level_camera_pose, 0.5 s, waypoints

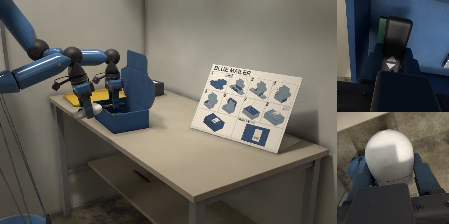R -313 446 1451, 17 98 8, 44 0 -90, 61. L -253 503 1760, 1 100 1, 48 1 -88, 33. Base. Camera 574, 0 29 96, 100 0 0
R422612613517598508544500410061 L437626690501600501548501412033 B500500500

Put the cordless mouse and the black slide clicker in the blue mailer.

R422611613517598508544500410041 L437636691500600500548500412048
